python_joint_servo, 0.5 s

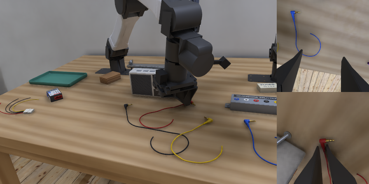R joints 49 48 62 83 89 96, 298 44 14, -16 -16 -97, 72 65 -23, 14. L joints 1 23 76 79 91 3, 399 295 127, 4 1 -100, -4 100 1, 75. Camera 895 183 318, -83 -40 -40, -39 92 -10
right.servo_j([0.854, 0.842, 1.083, 1.449, 1.554, 1.684])
right.gripper.move(0.014)
left.servo_j([0.013, 0.394, 1.323, 1.381, 1.582, 0.057])
left.gripper.move(0.075)

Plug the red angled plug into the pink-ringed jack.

right.servo_j([0.854, 0.842, 1.083, 1.444, 1.554, 1.685])
right.gripper.move(0.001)
